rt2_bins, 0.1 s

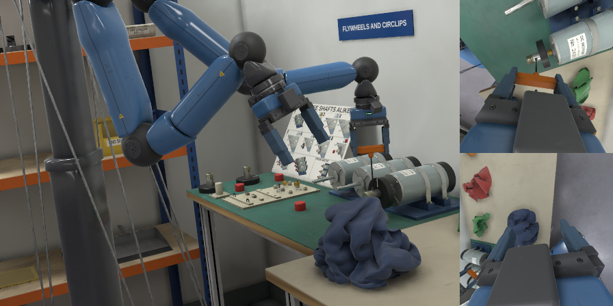R 506 -306 329, 43 -9 -90, -65 -72 -24, 94. L 651 228 206, 0 0 -100, 100 6 0, 75. Camera 595 -1547 562, -19 97 -18, 98 17 -11

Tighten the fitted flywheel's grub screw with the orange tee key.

0 128 128 128 128 128 128 0 127 128 128 128 128 172 78
